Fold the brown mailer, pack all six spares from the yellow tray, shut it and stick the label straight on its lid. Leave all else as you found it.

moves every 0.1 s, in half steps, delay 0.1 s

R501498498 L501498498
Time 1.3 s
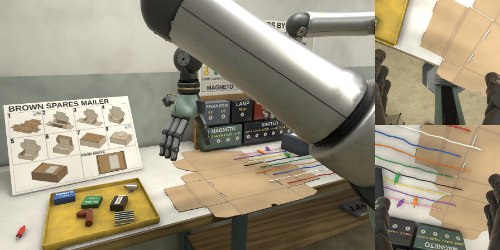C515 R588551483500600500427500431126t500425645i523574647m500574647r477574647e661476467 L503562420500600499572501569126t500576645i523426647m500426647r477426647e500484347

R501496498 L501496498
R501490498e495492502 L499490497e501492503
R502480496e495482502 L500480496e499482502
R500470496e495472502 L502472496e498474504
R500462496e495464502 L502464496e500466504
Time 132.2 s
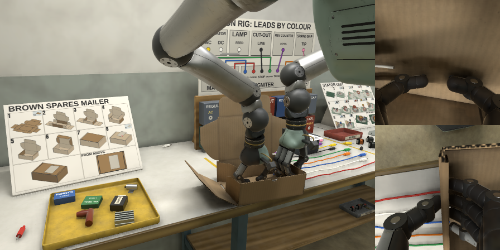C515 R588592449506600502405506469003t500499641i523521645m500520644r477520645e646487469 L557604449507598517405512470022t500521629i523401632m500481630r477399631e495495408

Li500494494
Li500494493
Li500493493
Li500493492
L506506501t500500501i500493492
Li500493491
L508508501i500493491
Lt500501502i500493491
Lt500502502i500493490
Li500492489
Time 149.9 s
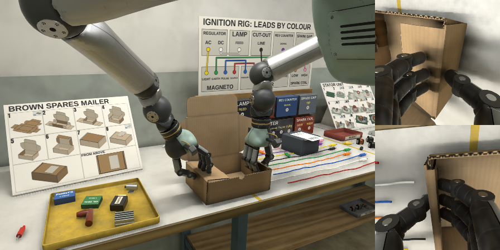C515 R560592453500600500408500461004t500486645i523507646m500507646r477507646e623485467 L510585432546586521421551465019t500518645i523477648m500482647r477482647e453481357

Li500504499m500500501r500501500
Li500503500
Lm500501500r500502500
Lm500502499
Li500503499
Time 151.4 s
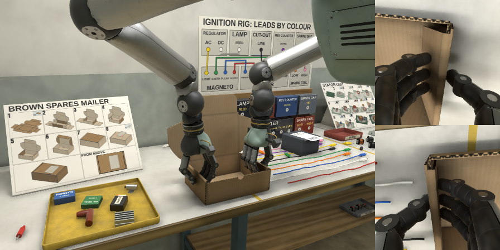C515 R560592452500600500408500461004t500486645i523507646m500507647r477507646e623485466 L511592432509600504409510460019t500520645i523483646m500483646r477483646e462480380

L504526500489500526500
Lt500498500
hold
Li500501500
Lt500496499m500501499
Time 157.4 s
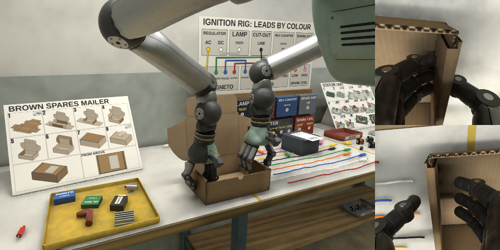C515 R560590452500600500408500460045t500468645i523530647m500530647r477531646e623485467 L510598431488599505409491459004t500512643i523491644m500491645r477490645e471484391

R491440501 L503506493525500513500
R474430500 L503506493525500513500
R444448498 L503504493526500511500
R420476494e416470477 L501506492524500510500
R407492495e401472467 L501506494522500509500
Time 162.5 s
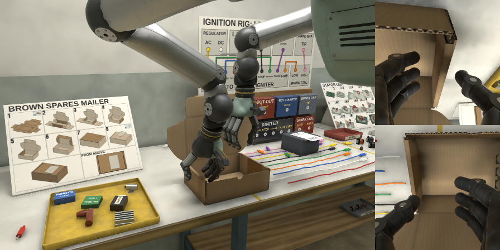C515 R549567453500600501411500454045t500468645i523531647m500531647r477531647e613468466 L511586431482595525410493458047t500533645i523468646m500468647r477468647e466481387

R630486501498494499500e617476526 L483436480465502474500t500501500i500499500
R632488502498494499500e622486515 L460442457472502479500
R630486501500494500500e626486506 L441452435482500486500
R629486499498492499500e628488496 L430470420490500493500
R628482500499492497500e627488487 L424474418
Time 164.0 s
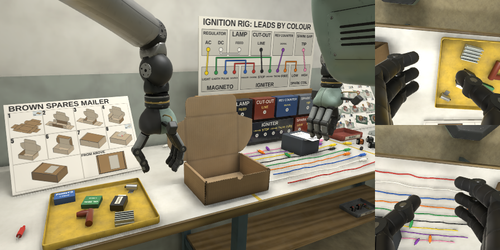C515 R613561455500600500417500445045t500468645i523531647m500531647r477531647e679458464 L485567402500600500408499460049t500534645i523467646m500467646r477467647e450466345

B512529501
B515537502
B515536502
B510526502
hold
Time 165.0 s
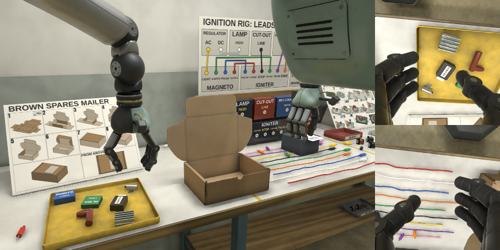C515 R596561454500600500417500444045t500468645i523531647m500531647r477531647e660458464 L468566401499600500409499459049t500534645i523467646m500467646r477467647e432466344

hold
L502498496
R508498497
hold
L498502504500504500500t500503500i500497500m500498500r500498500
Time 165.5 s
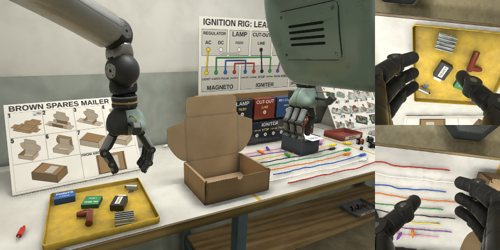C515 R594561454500600500417500444045t500468645i523531647m500531647r477531647e659458464 L466567400500600500409500459049t500534645i523467646m500467646r477467647e431466344

L487516516500512500500t500506500i500495500m500495500r500495500
R498500499 L474530530500524500500t500505500
L460548548499540502500
L453554558501546503500
L461546549502538501500
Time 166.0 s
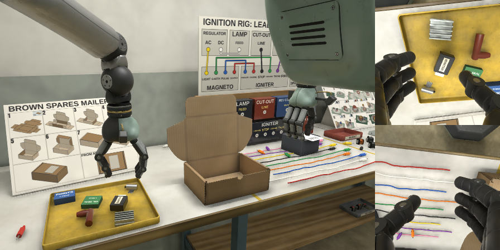C515 R594561454500600500417500444045t500468645i523531647m500531647r477531647e659458464 L459575409499600499402499481058t500539645i523463646m500463646r477462647e432468349

L475530533502526501500
L489512515502514501500
hold
hold
hold
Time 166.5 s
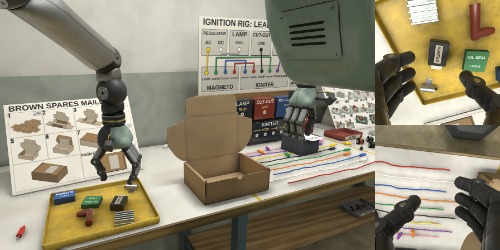C515 R594561454500600500417500444045t500468645i523531647m500531647r477531647e659458464 L454581415499600500400499498059t500539645i523463646m500462646r477462647e433470356

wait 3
L501498498
hold
hold
L501520498500502500500
L500546500500506500500e506516520
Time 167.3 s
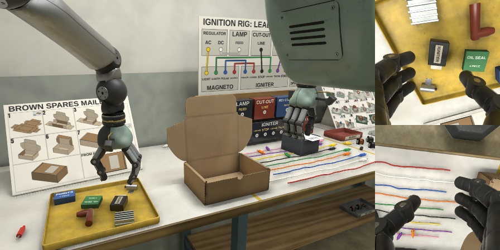C515 R594561454500600500417500444045t500468645i523531647m500531647r477531647e659458464 L454581415499600500400499498059t500539645i523463646m500462646r477462647e433470356

L501566498500508500500e510526528
L501572498500506500500
L501564498
L501546498
L501524498
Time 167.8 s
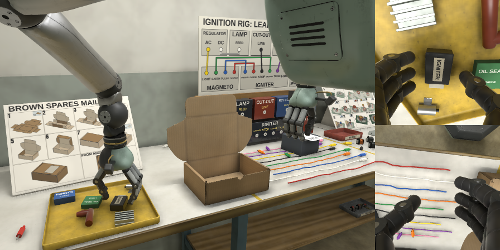C515 R594561454500600500417500444045t500468645i523531647m500531647r477531647e659458464 L454598415500600499400500502059t500539645i523463646m500462646r477462647e436478361

hold
L501500498
hold
Lt500498500i500501500m500502500r500502500
Lt500495500i500505500m500505500r500505500
Lt500491500i500508500m500509500r500509500
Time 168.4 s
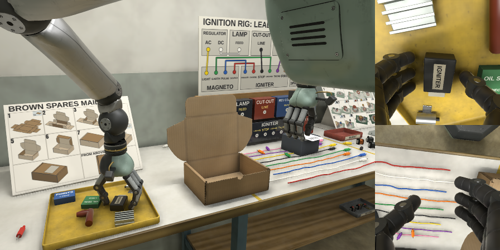C515 R594561454500600500417500444045t500468645i523531647m500531647r477531647e659458464 L454601415500600500400500502059t500539645i523463646m500463646r477462647e436479362

L501500498501500503500t500489500i500511500m500511500r500511500
Lt500489500i500512500m500512500r500512500
Lt500496500i500502500m500502500r500502500
Lt500488497i500506499m500506499r500506499
Lt500480493i500509498m500510497r500510497
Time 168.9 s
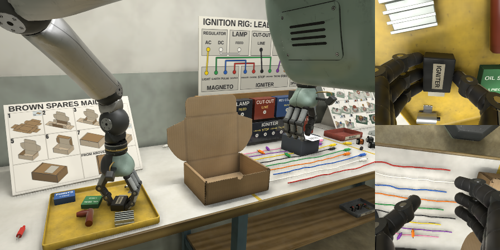C515 R594561454500600500417500444045t500468645i523531647m500531647r477531647e659458464 L454601415499600500400499502036t500528645i523474646m500474646r477474647e436479362

Lt500478492i500511497m500512497r500512497
Li500512498m500513497r500513497
hold
Lt500482494m500512497r500512497
Li500511497r500511497
L499496497t500483494i500510497m500511497
L499476497t500484495i500510498
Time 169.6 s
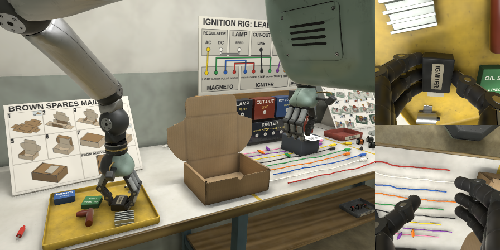C515 R594561454500600500417500444045t500468645i523531647m500531647r477531647e659458464 L454601415499600500400499502033t500525644i523475646m500475646r477475646e436479362

L504452500i500509498m500510498r500510498
L527426507500492500500
L555412515500482500500e502466516
L586426529500470500500t500485495r500509497e510472542
L610446539498464499500i500508498m500509497e523486569
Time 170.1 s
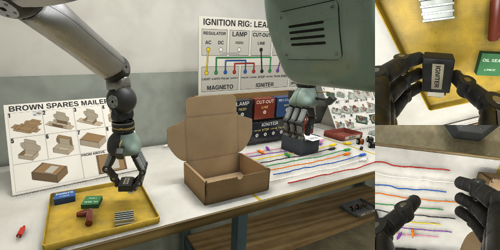C515 R594561454500600500417500444045t500468645i523531647m500531647r477531647e659458464 L462584418499600501400499493033t500525644i523475646m500475647r477475647e435473361

L618462545498466499500e535502585
L620470550500472500500t500486496m500509498e546506594
L619484552500482500500e557510599
L618494555499490497500e571514603
L617498557499492497500e578514597
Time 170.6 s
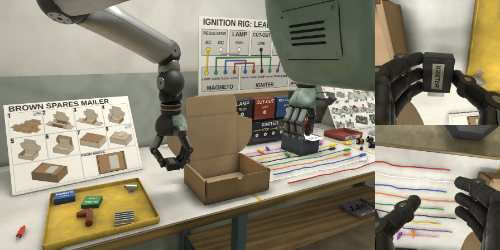C515 R594561454500600500417500444045t500468645i523531647m500531647r477531647e659458464 L493577432499600500405499468033t500526644i523475646m500475646r477475646e445473383

L616498559500492500500e586514592
L617496562502494501500e592514584
L618498560501494498500e598514575
L618500560501494498500e610494574
L607508555502494501500e612492564
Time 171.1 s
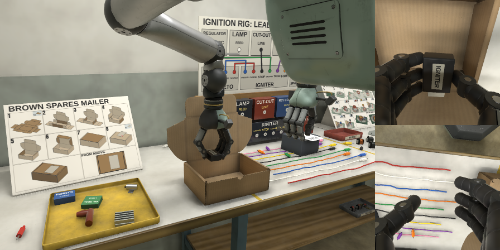C515 R594561454500600500417500444045t500468645i523531647m500531647r477531647e659458464 L525577449500600499408499462033t500526645i523475646m500475646r477475646e469476407

L572540540e587518540
L536574518e555550515
L509586504e528566497
L498582499e522558494
L494562498r500508498e516544494
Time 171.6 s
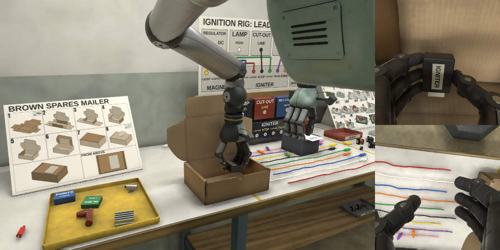C515 R594561454500600500417500444045t500468645i523531647m500531647r477531647e659458464 L539593457499600499408499460033t500526645i523475646m500475646r477475646e489484416

L499540497e512528497
L502518496
hold
hold
hold
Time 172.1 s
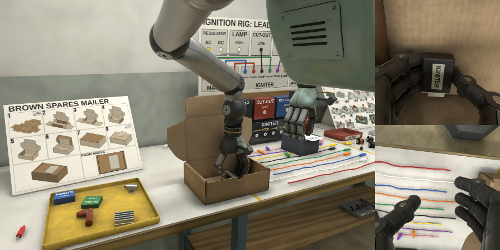C515 R594561454500600500417500444045t500468645i523531647m500531647r477531647e659458464 L539601456499600500408499460033t500526645i523475646m500475646r477475646e492490416

hold
hold
L497498497
hold
hold
hold
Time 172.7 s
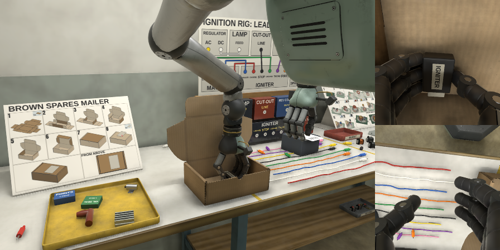C515 R594561454500600500417500444045t500468645i523531647m500531647r477531647e659458464 L538601456499600500408499460033t500526645i523475646m500475646r477475646e491490415

Lt500493498i500504499m500504499r500504499
L499496497t500501500i500501500m500501500r500501500
Li500499500m500499500r500499500
L499492497
L499474497t500500499i500498500m500498500r500498500
L499452497t500501500i500498500
L499420497t500505500i500495500m500495500r500495500
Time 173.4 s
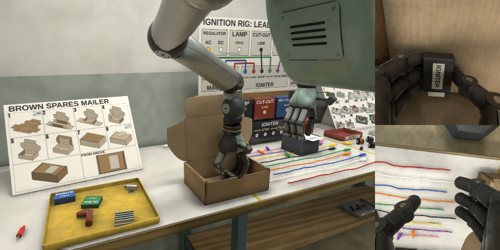C515 R594561454500600500417500444045t500468645i523531647m500531647r477531647e659458464 L538598456499600500408499460037t500528645i523473646m500474647r477474646e490489415

L492400492t500509500i500492500m500492500r500492500
L459416474t500511500i500489500m500489500r500489500e443446486
L420444454498502499500t500512500i500488500m500488500r500488500e418456469
L397474442498506499500i500492500
L387490438500506500500t500506500
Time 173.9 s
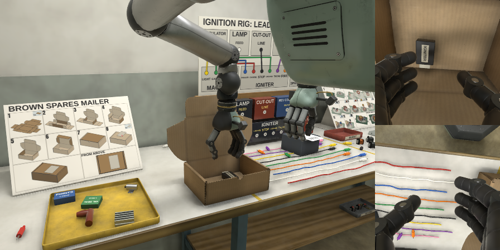C515 R594561454500600500417500444045t500468645i523531647m500531647r477531647e659458464 L530578452499600500408499461057t500537645i523463647m500463647r477463647e477476412

L386496435500506500500
L387496438500506500500
L389496439e423482421
L387496438497506501500
L386498442497508501500
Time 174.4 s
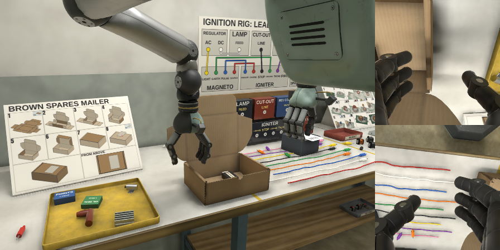C515 R594561454500600500417500444045t500468645i523531647m500531647r477531647e659458464 L499577435499600501406500466067t500543645i523459646m500458647r477458646e451472391

L383500449500508500500
L379504458500512500500
L376508468499516502500e469488432
Re497504501 L377510477499516502500e477488442
L375508483500516500500e482494451
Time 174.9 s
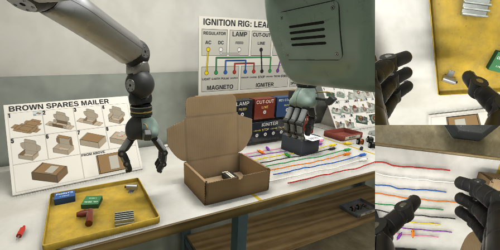C515 R594561454500600500417500444045t500468645i523531647m500531647r477531647e659458464 L467578422499600500403499476067t500543645i523459646m500458647r477458646e437469367

Re497502501 L382510481500516500500e487498459
L388510482501516503500e492502468
L411506483501514503500e495502482
L441504490e498502495
L471500496501504503500e500502500
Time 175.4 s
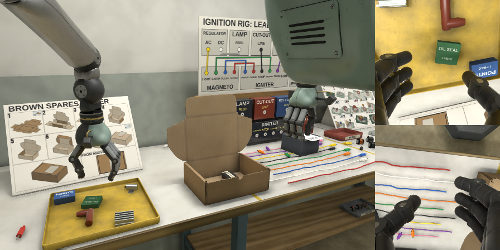C515 R594561454500600500417500444045t500468645i523531647m500531647r477531647e660459464 L437581418500600500400500490067t500543645i523459646m500458647r477458646e433468356

Le500500504
hold
L503498497500500500500
hold
L501502498t500502500i500498500m500499500r500499500
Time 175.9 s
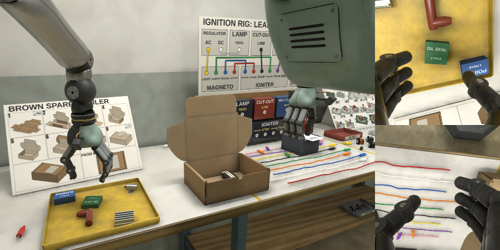C515 R594561454500600500417500444045t500468645i523531647m500531647r477531647e660459464 L433581417499600500400499492067t500543645i523459646m500458647r477458646e433468355

L503522499500502500500
L503544497i500499500
L503562497500502500500
L503570497500502500500
L503562497
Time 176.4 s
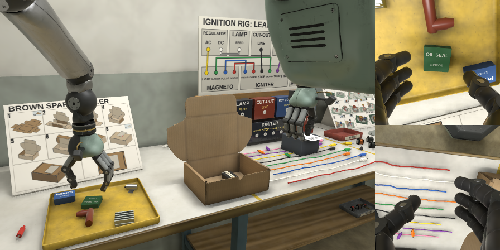C515 R594561454500600500417500444045t500468645i523531647m500531647r477531647e660459464 L433590417499600500400499493069t500545645i523457646m500458647r477458646e434472358

L501548498
L501526498
hold
hold
hold
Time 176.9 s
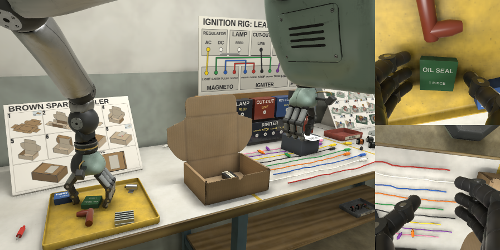C515 R594561454500600500417500444045t500468645i523531647m500531647r477531647e660459464 L433601417500600500400500494069t500545645i523457646m500458647r477458646e436478361

Lm500499500
Lt500496500i500504500m500503500r500504500
Lt500493500i500507500m500507500r500507500
Lt500489500i500511500m500510500r500510500
Lt500488500i500512500m500512500r500511500
Lt500498500i500501500m500501500r500501500
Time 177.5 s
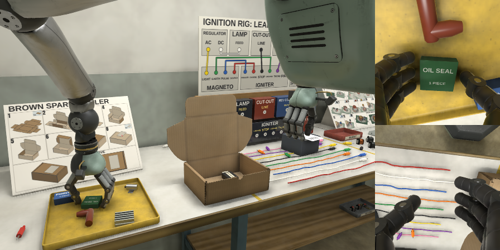C515 R594561454500600500417500444045t500468645i523531647m500531647r477531647e660459464 L434601417500600500400499494056t500538645i523464646m500464647r477465647e436478361

Lt500489498i500505499m500506499r500506499
Lt500479495i500511498m500511498r500511498
Lt500471491i500516497m500516497r500516497
Lt500478493i500513498m500513498
Lt500480494r500513498
Lt500482495i500511498m500511498r500511498
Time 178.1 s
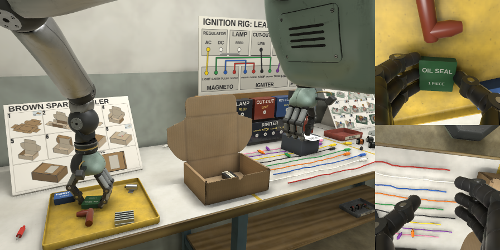C515 R594561454500600500417500444045t500468645i523531647m500531647r477531647e660459464 L433601417499600500400499494042t500530644i523470646m500470646r477470646e436478361

Lt500483495i500510498m500510498r500510498
Lt500485496i500509498m500509498
Lt500486496m500508498r500509498
Lt500486497i500508499
Lt500487497
Lr500508499
L503500499m500507499
hold
Li500507499
L503500499
hold
L503496499
L503476499t500488497m500506499r500507498e499482502
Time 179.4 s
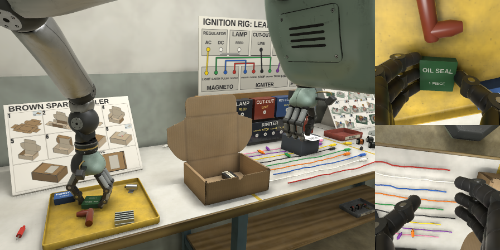C515 R594561454500600500417500444045t500468645i523531647m500531647r477531647e660459464 L434601417499600500400499494043t500531645i523470646m500470646r477471647e436478361

L506452501
L530430502500496500500
L560420507500490500500
L595436513500484500500
L619460517500482500500
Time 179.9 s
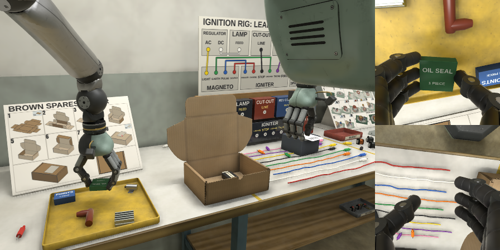C515 R594561454500600500417500444045t500468645i523531647m500531647r477531647e659459464 L442585418499600501401499489043t500531645i523470647m500470647r477471646e434471358

L631472520498480499500e516496553
L630474522498480499500e522498564
L629476525500482500500e528502571
L629480530500482500500e540506585
L626486542499486497500e554510597
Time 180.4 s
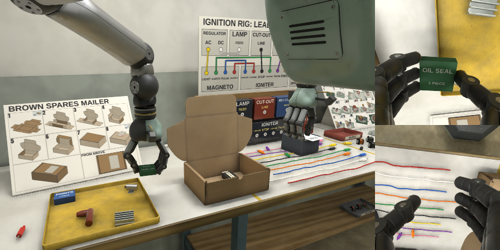C515 R594561454500600500417500444045t500468645i523531647m500531647r477531647e659459464 L477578425499600500404499472043t500531645i523470647m500470647r477471646e438470371

L620490554499490497500e564510600
L614496563500492500500e573514597
L617498568500492500500e583512595
L614500565501492498500
L606508561501494498500
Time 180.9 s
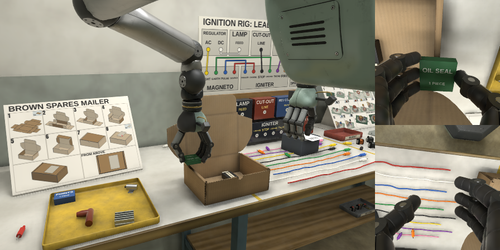C515 R594561454500600500417500444045t500468645i523531647m500531647r477531647e659459464 L508577442499600499407499463043t500531645i523470647m500470647r477471646e456473397

L571540542500496500500
L537574520
L509588504
L498582499503500499500e523544503
L497564497
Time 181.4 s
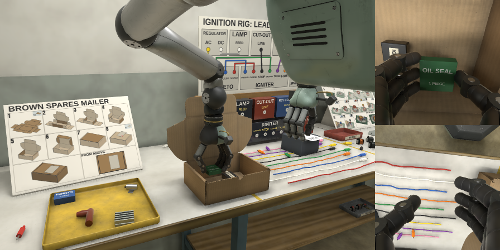C515 R594561454500600500417500444045t500468645i523531647m500531647r477531647e659459464 L522593450499600499408499460043t500531645i523470647m500470647r477471646e473484409

L499540497
L499520497
hold
hold
hold
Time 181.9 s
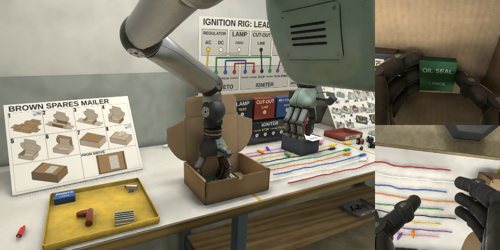C515 R594561454500600500417500444045t500468645i523531647m500531647r477531647e660459464 L522601450500600499408499460043t500531645i523470647m500470647r477471646e476489409

hold
hold
L497498497
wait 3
Lt500493498i500504499m500503499r500504499
L499496497t500499500i500501500m500501500r500501500
Lt500501500i500499500m500499500r500499500
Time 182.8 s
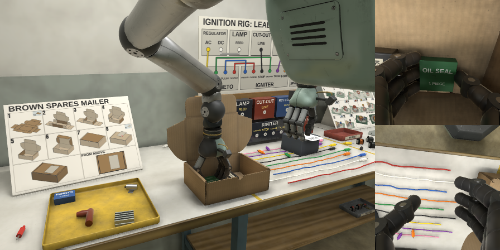C515 R594561454500600500417500444045t500468645i523531647m500531647r477531647e660459464 L522601450499600499408499460044t500531644i523470647m500470647r477470646e476489409

L499492497i500499500
L499476497t500501500i500499500m500499500r500499500
L499456497i500498500m500498500r500498500
L501426498t500505500i500495500m500495500r500495500
L494406493t500509500i500492500m500492500r500492500
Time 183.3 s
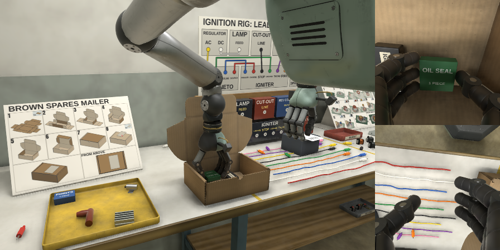C515 R594561454500600500417500444045t500468645i523531647m500531647r477531647e660459464 L522594450499600500408499460048t500533645i523468647m500468647r477468646e474486408

L465414476t500510500i500491500m500491500r500490500
L432440455500502500500r500493500e436458461
L409468443500504500500e424466443
L397486436
L393494434500504500500
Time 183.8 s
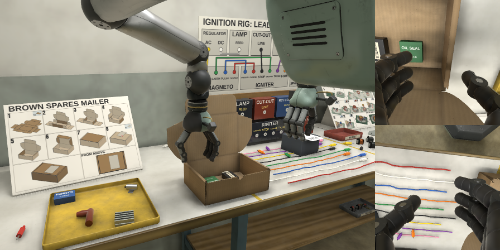C515 R594561454500600500417500444045t500468645i523531647m500531647r477531647e660459464 L507577440499600500408499462066t500543645i523459647m500459647r477459646e459474400

L396496433
L400498430497504501500
L404502425497506501500e446484409
L412508416500510500500
L422512409500512500500
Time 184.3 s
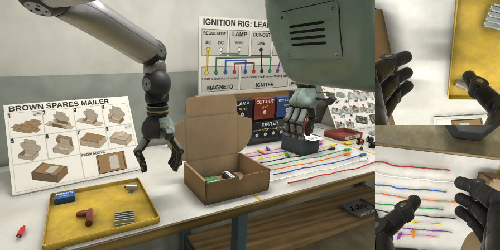C515 R594561454500600500417500444045t500468645i523531647m500531647r477531647e660459464 L479577421499600500406499466067t500543645i523458647m500459647r477459646e440470374

L430514406500512500500
L435514413499510502500
L451512431499508502500
L468508453500506500500
L485502478500504500500
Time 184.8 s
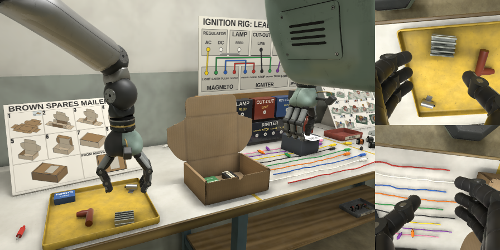C515 R594561454500600500417500444045t500468645i523531647m500531647r477531647e660459464 L463581400499600500403499475067t500543645i523458647m500459647r477459646e432471347

hold
L503498499
hold
hold
L501498498
hold
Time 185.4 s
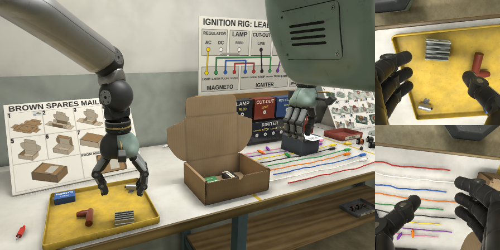C515 R594561454500600500417500444045t500468645i523531647m500531647r477531647e659459464 L462581398499600500403499477067t500543645i523458647m500459647r477459646e431471343

L502498501
hold
L503498499
hold
hold
L501522498500502500500t500501500i500499500m500498500r500498500
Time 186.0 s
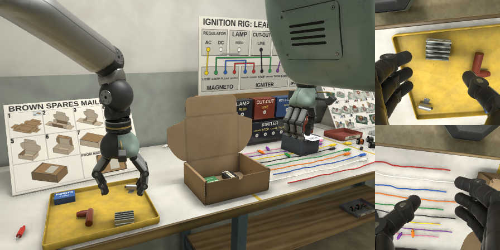C515 R594561454500600500417500444045t500468645i523531647m500531647r477531647e659459464 L462581398499600500403499476067t500543645i523458647m500459647r477459646e432471343

L502546501e505514528
L502564501500502500500
L501572503500504500500t500501500i500499500
L503564499
L501548498
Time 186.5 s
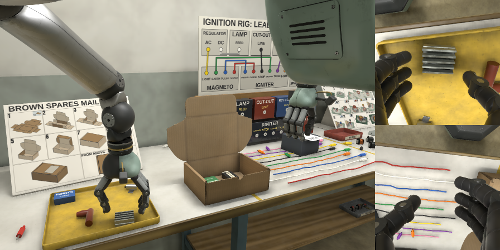C515 R594561454500600500417500444045t500468645i523531647m500531647r477531647e659459464 L462596399500600499402499479069t500544645i523458647m500457647r477457646e433476349

L501526498502500501500
hold
hold
hold
Lt500498500i500502500m500502500r500502500
